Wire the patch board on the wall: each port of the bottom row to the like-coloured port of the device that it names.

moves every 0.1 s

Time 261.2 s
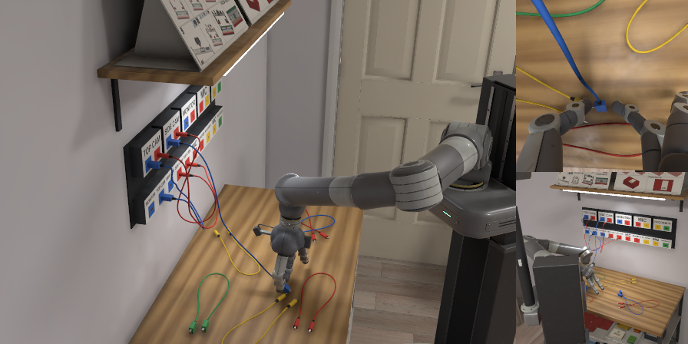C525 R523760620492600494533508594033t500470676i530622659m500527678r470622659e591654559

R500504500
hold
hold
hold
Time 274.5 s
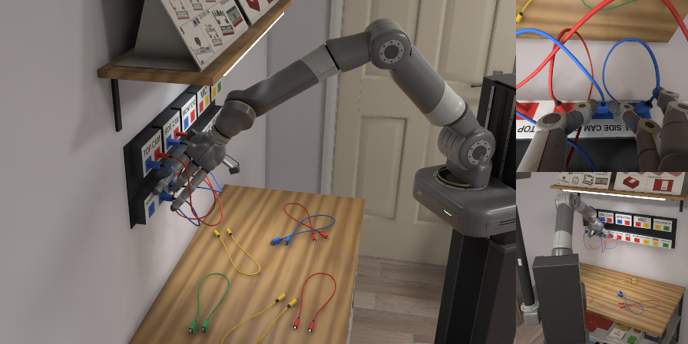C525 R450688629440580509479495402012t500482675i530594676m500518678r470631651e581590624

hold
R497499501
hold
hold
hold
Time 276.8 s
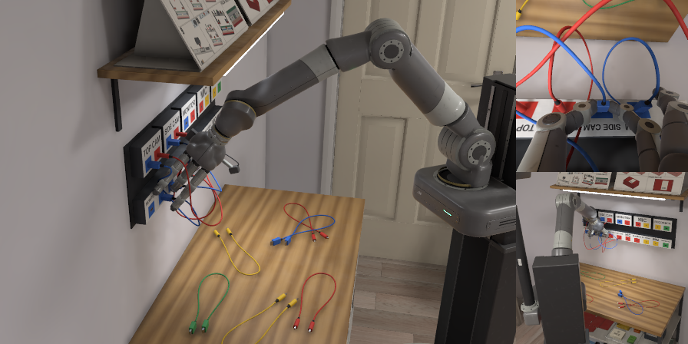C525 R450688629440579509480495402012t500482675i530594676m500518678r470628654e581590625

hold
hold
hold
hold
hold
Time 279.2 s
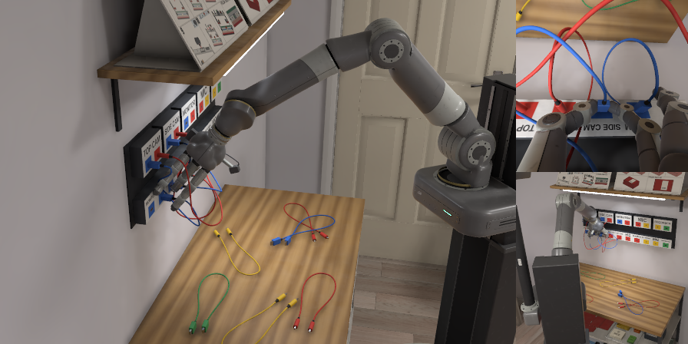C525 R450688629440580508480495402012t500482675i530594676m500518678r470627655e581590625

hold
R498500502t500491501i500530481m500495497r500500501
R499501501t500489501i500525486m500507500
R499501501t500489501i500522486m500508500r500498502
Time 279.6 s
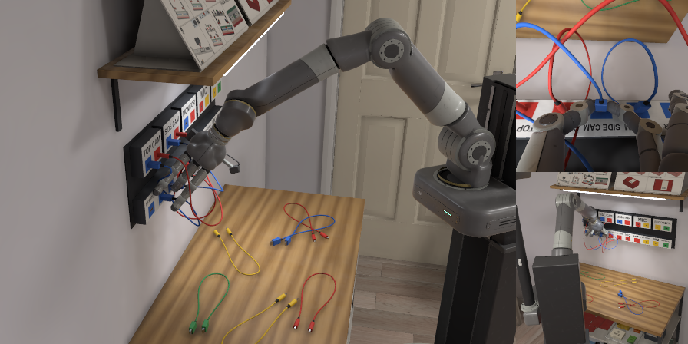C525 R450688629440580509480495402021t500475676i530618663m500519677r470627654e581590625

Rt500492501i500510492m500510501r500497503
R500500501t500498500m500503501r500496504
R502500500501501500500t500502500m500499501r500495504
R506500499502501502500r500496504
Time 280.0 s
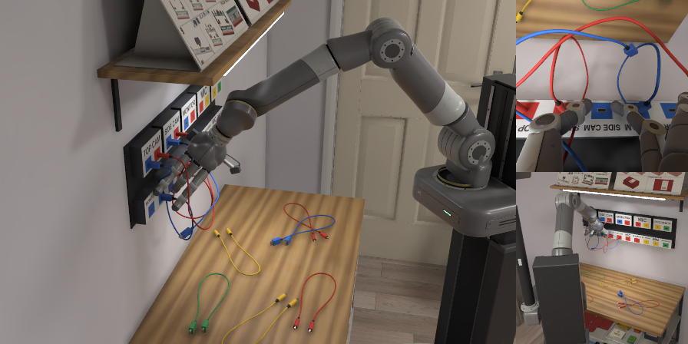C525 R451688629439579509480496402029t500472676i530624658m500525678r470624657e581589624

R510499498503501503500t500503500m500498500
R512499496504501503500
R511499497504501503500r500500499
R507500498503500503500r500501499
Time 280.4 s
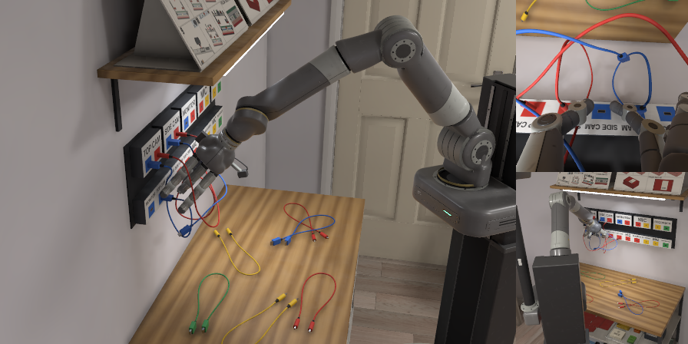C525 R456687627436575514479500402026t500474676i530624657m500524678r470622659e586587618

R504499499r500502498
R502499500r500505496
Rr500504496
Rr500502498
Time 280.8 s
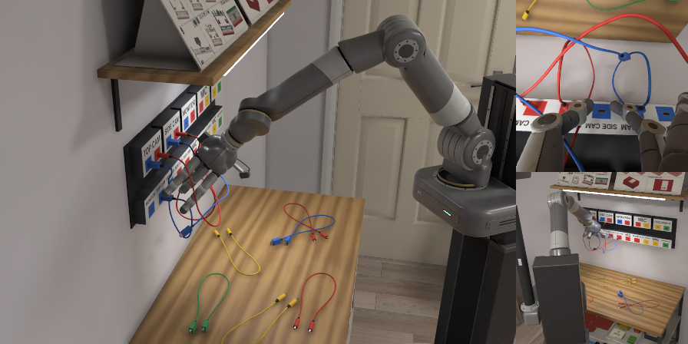C525 R456687627435575514479500402026t500474676i530624657m500524678r470625657e587587617

hold
Rt500502500m500497500
Rt500505500m500495500
Rm500495500
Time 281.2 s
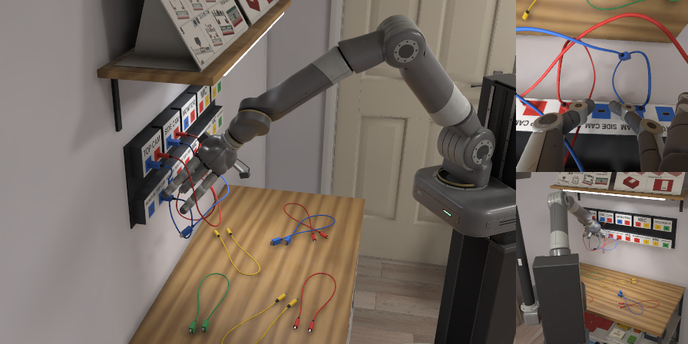C525 R456687627435575514479500402021t500477676i530624657m500521678r470625657e587587616

Rt500505500m500495500
Rt500505500m500495500
Rt500505500m500495500
Rt500505500m500495500
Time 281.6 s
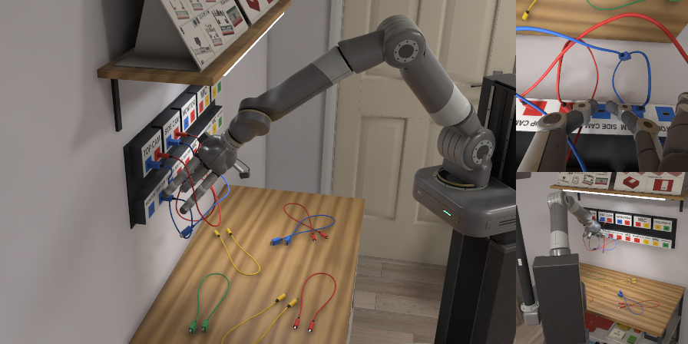C525 R456687627435575514479500402010t500482676i530624657m500515678r470625657e587587616

Rt500505500m500495500
Rt500505500m500495500
Rt500505500m500495500
Rt500505500m500494500
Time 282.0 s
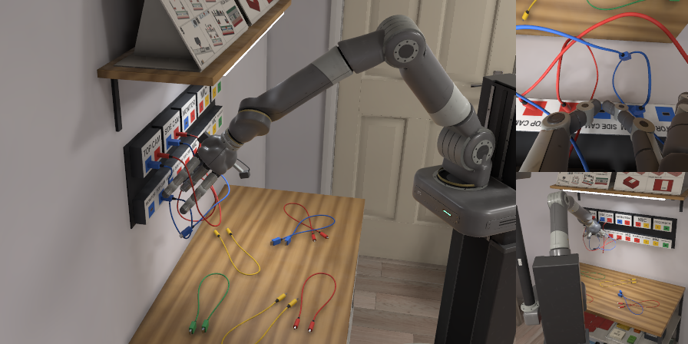C525 R456687627435575514479500402000t500487676i530624657m500510678r470625657e587587616

Rt500505500m500494500
Rt500505500m500494500
Rt500506500m500494499
Rt500507499
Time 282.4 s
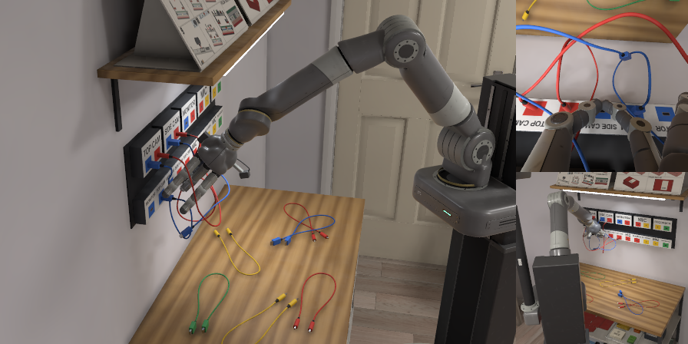C525 R456687627435575514479500402000t500489677i530624657m500508680r470625657e587587616

Rt500509496i500499501m500486493r500498502
R499500500t500519490i500496503m500469483r500494505
R497500501t500529482i500493506m500455469r500493506
R496500501t500533479i500492506m500449463r500493506
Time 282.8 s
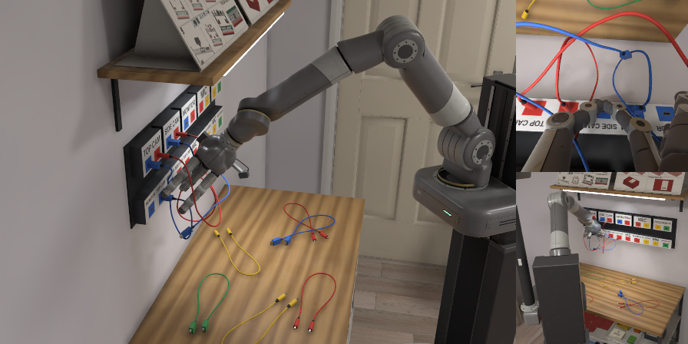C525 R455687627435575514479500402000t500492676i530620661m500508679r470619661e587587617

R496500501i500492506m500450463r500492506
R496500501i500492506r500492506
R496500501i500492505r500492506
Ri500492505r500492505
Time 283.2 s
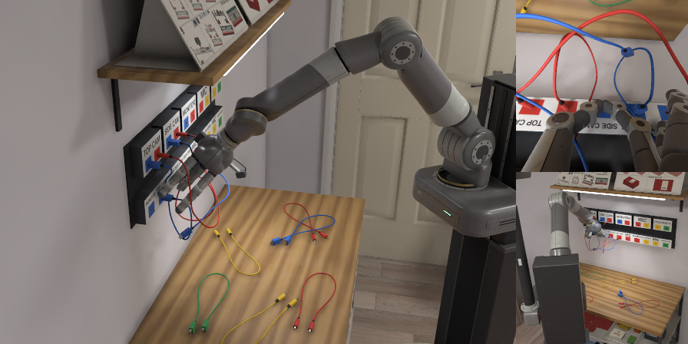C525 R454687628435575514479500402000t500492676i530610668m500508679r470611668e586588617

R499500501i500492505r500492505
Ri500492505r500495503
Ri500492505r500494503
Ri500493504r500495503
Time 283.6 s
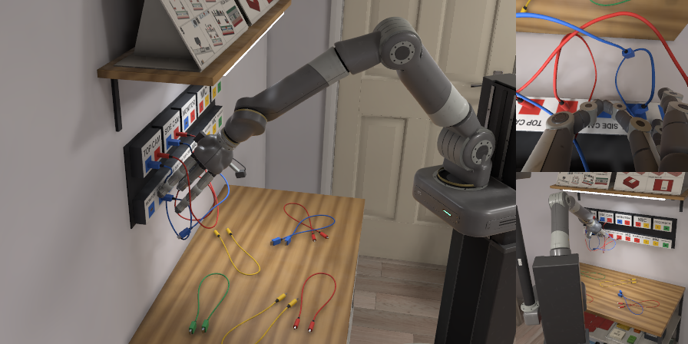C525 R454687628435575514479500402000t500492676i530601674m500508679r470604672e585588617

Rr500495503
Ri500498501r500495502
Ri500499500r500497501
Ri500499500
Ri500499500r500496501
Ri500497501r500496502
hold
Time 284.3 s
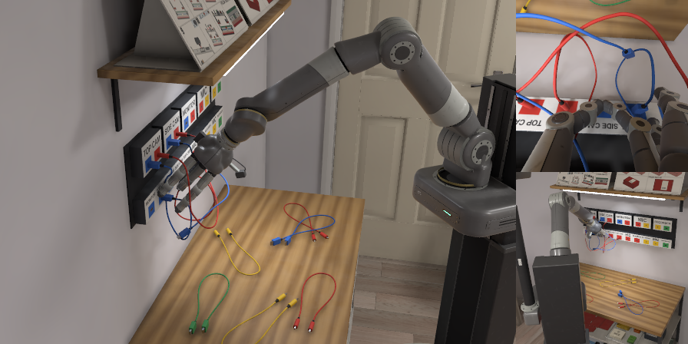C525 R454687628435575514479500402000t500492676i530595676m500508679r470596676e585588617

hold
hold
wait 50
R501499501t500529482i500502499m500453466r500500499
R502497501t500512491i500512494m500473482r500510495
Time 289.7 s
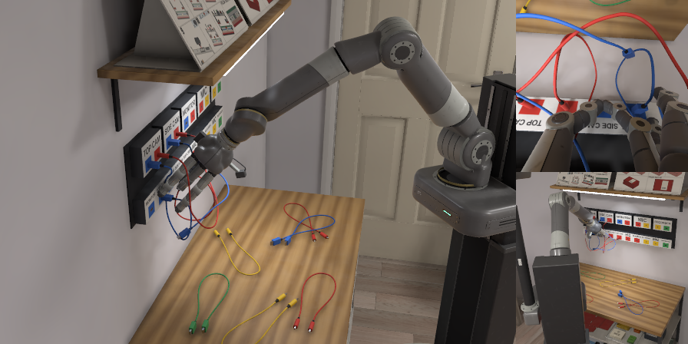C525 R454687628435575514479500402000t500492676i530595676m500508679r470596676e586588617

R505494501t500488499i500523486m500506496r500517491
R508491502t500479500i500522486m500523499r500523486
R509488503t500478501i500516489r500517488
R510486504i500511492r500512491
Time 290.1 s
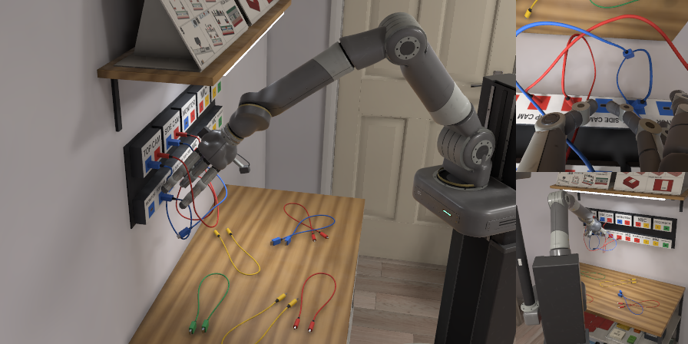C525 R457683629435575514479500402022t500477675i530617663m500523678r470616664e589585618

R512488505i500507494r500508493
R514489507
R517490509i500501499
R520492512
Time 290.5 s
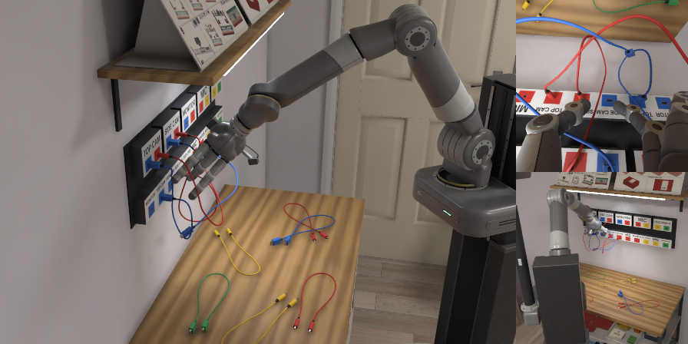C525 R463678632435575514479500402039t500468676i530620661m500530678r470624657e595580621

R522494513i500503497
R523495513i500504496
R525498511
R528501510i500503497
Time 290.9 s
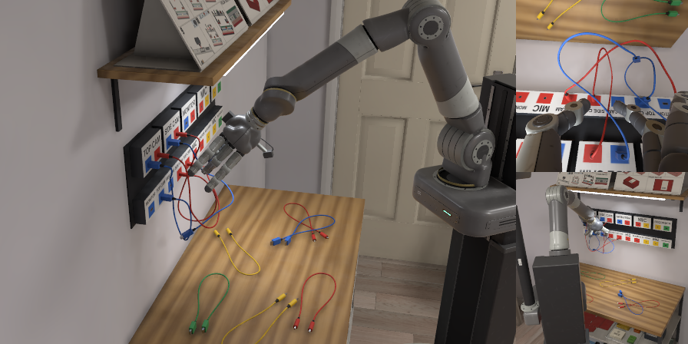C525 R473676637435574514479500402039t500468676i530621660m500530678r470624657e604575624

R531504510
R531506510
R529506509i500503497
R525505507
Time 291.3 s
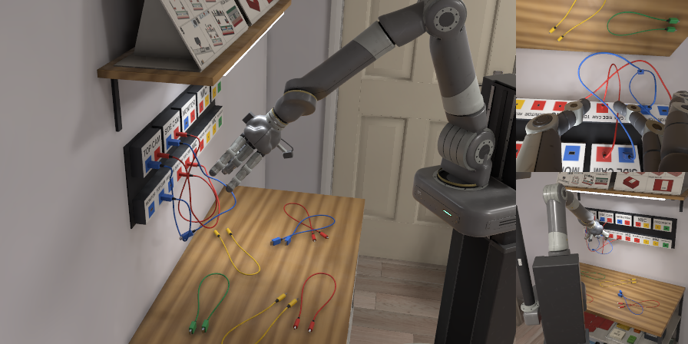C525 R487678641435574514479500402039t500468676i530619662m500530678r470624657e613571626

R516503504i500503497
R508502502i500503497
Ri500503497
R501500501i500503497
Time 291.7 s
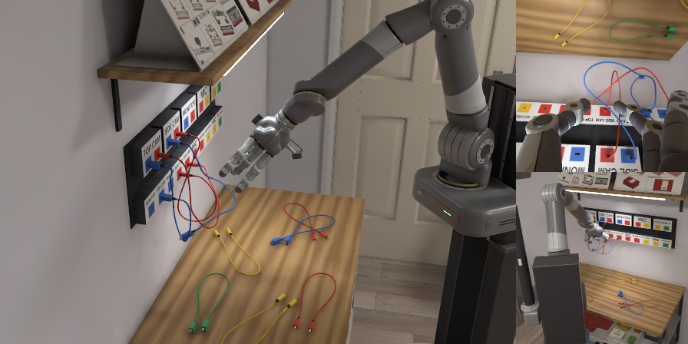C525 R491679643435574514479500402039t500468676i530617663m500530678r470624657e616570626

hold
hold
R499502502500499499500t500504500i500509493m500496500
R498503504499498498500t500505500m500495500
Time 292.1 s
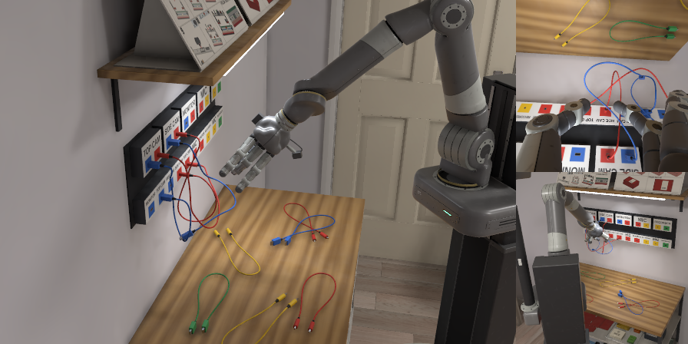C525 R492679643435575514479500402039t500468676i530616665m500530678r470624657e616569627

R498504506499497498500t500505500m500495500
R498504507499496498500t500507498i500503497m500489497r500498502
R498503506498495497500t500502500i500502498m500498500r500501500
R497503507498495497500i500503497
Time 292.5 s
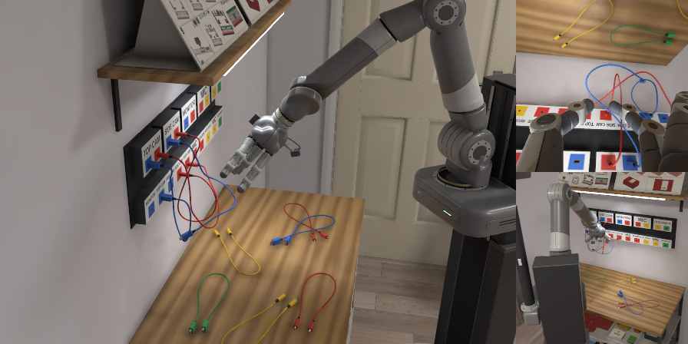C525 R491681646437577509485499401023t500474675i530621660m500521677r470624658e613570635

R498504507498495497500e495501514
R498504506498496498500e495502513
R497504507498495497500m500501500e493503518
R496506511498493496500e491504522
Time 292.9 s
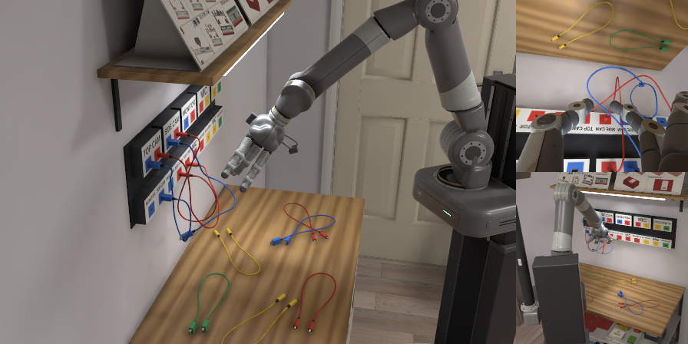C525 R490683649440580503492497400027t500473676i530622659m500524678r470624658e611570642

R495507512497492496500e490505522
R496507512497492496500e490506520
R495507512497491496500e488507521
R493512516496488494500
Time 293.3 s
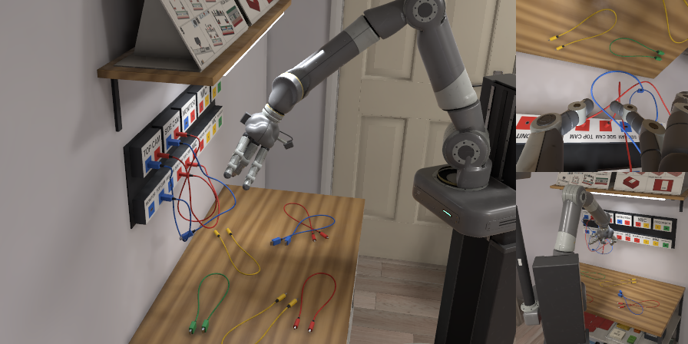C525 R488687654446584492504493400028t500473676i530622659m500524678r470624658e606573651

R490516520494487494500
R490518517495489495500
R490518509496492497500
R490519500498495498500
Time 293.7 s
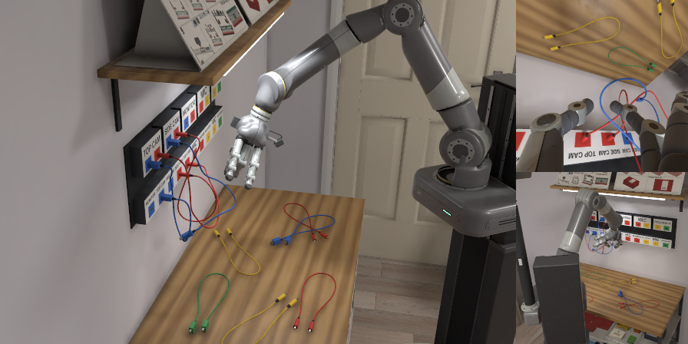C525 R484694660455587478519485403028t500473676i530622659m500524678r470624658e597580663

R490521497
R490520495
R491519495
R491517495
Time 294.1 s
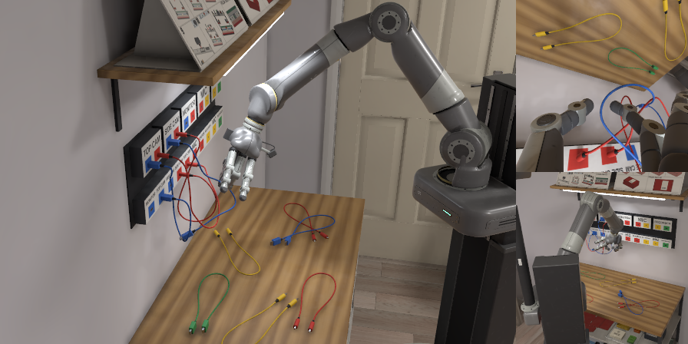C525 R479703658456587477521485403028t500473676i530622659m500524678r470624658e590586666

R492515496
R495510498
R498505499
hold
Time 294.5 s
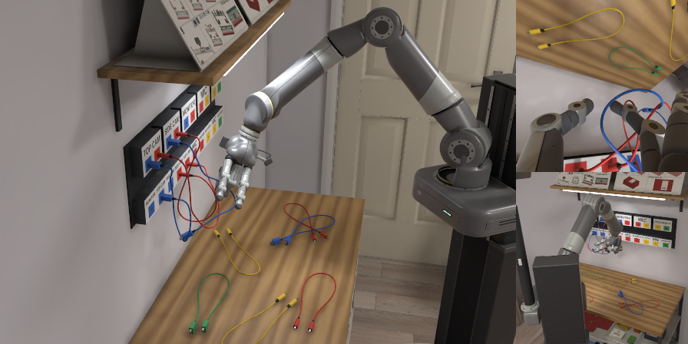C525 R477708657456587477521485403028t500473676i530622659m500524678r470624658e586589666

hold
Rt500501500i500502498m500499500r500501499
Rt500505500m500495500
hold
Rt500505500i500503497m500495500
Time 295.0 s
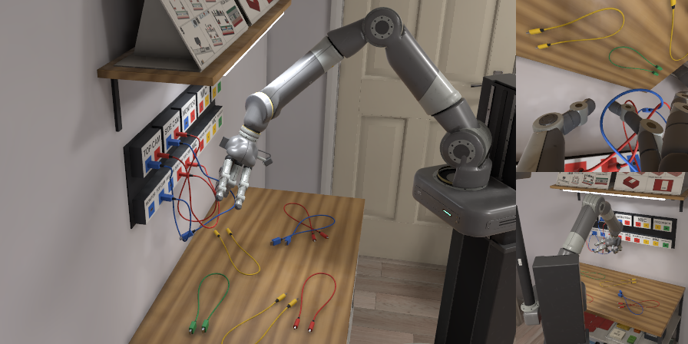C525 R477708657456587477521485403020t500477676i530621660m500520678r470623658e586589666

Rt500505500m500495500
Rt500505500m500495500
Rt500505500m500495500
Rt500505500m500495500
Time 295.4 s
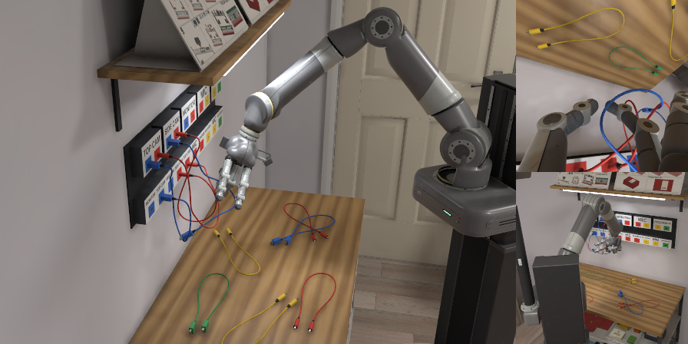C525 R477708657456587477521485403009t500482676i530621661m500515678r470623658e586589666

Rt500505500m500495500
Rt500505500m500495500
Rt500505500m500495500
Rt500505500m500495500
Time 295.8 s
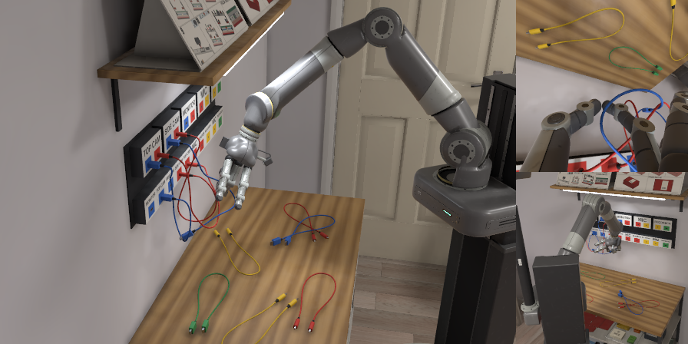C525 R477708657456587477521485403000t500487676i530621661m500510678r470623658e586589666

Rt500501500m500498500
Rt500509496i500502498m500486493r500499500
Rt500512495i500495504m500481491r500493506
Rt500506498i500488509m500491496r500489509
Rt500503499i500492506m500496499r500492506
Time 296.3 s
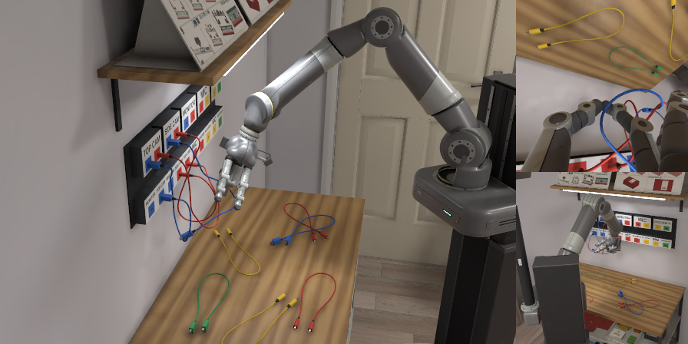C525 R477708657456587477521485403000t500489675i530614666m500507678r470616664e586589666

Rt500502499i500499501r500497502
Rt500502499i500506496m500496499r500501499
R501500500i500507495m500496498r500501499
R503500500t500502499i500505496
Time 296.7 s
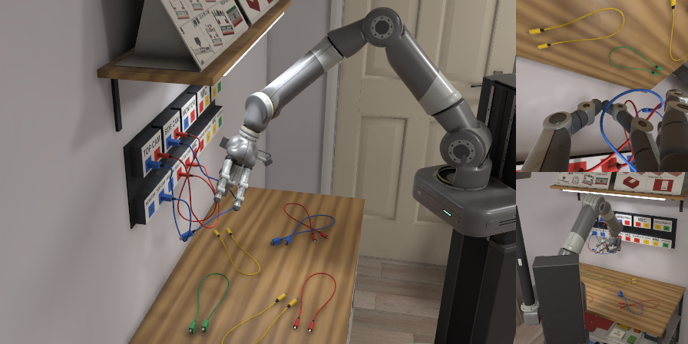C525 R477708657456587477521485403000t500489676i530612667m500508678r470613667e586589666

R508499501501501499500
R514499502502501497500i500502498r500499501
R519500502502501496500i500499500r500499501
R522500502502502496500t500502499i500497502r500499500
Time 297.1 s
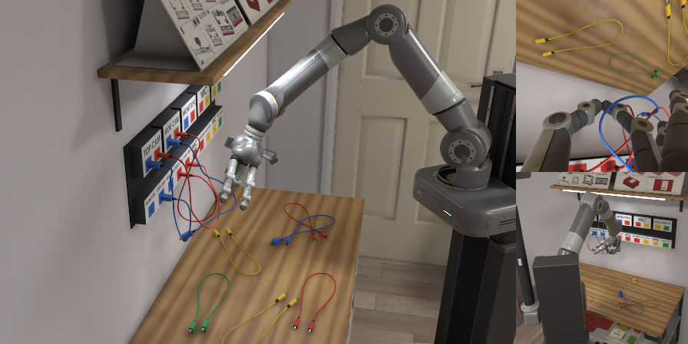C525 R482708658459589479519486403000t500488676i530615665m500508678r470612667e589586664

R524500503502502495500t500508496i500496502m500487494r500502498
R524499503503502495500t500520489i500496503m500470482r500501499
R523499502503502495500t500530482i500493504m500456469r500495503
R523499502503501495500i500492505m500457468r500492505
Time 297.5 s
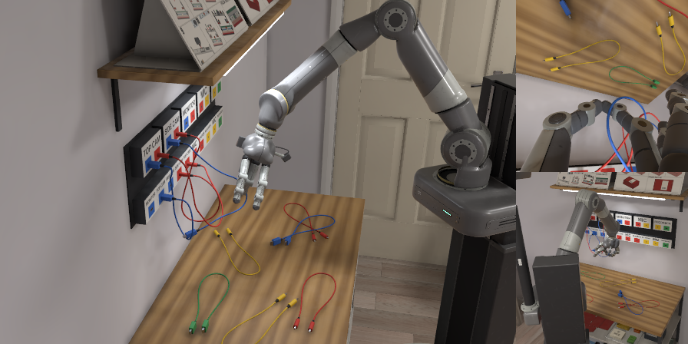C525 R493707659464592484515489402000t500490675i530610668m500507677r470612667e594581660

R523500503503501495500t500529483i500492505m500457469r500492505
R523500503503502495500t500529483i500492505m500456469r500492505
R523500503502502495500i500492504r500492504
R524500503502502495500r500493504
